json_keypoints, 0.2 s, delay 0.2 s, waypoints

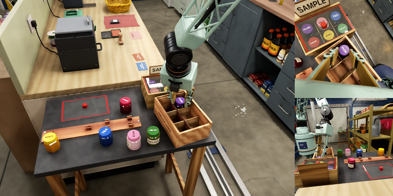R 717 426 87, 30 -22 -93, -59 -81 0, 47. Base. Camera 7 737 740, 75 -17 -64, -22 -98 0
{"arm": {"points": [680.4, 452.6, 198.2, 736.7, 453.1, 87.0, 697.1, 398.8, 87.0]}, "base": [0.0, 0.0, 0.000]}

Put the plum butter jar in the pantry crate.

{"arm": {"points": [680.2, 452.6, 197.1, 739.7, 457.3, 86.0, 694.1, 394.7, 85.9]}, "base": [-0.1, 0.0, 0.000]}
